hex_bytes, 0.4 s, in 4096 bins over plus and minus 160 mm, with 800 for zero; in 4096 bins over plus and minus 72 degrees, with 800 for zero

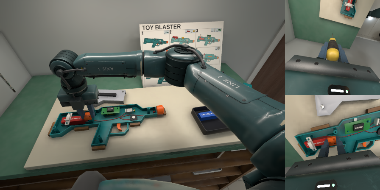R -202 397 320, 0 100 0, 99 0 13, 24. L -443 160 353, 0 100 1, 12 1 -99, 29. Base. Head -19 43. Camera 461, 0 68 73, 100 0 0

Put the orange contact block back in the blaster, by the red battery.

8037FF84E8007FF807FFF800800800800800800FF2800800800800800
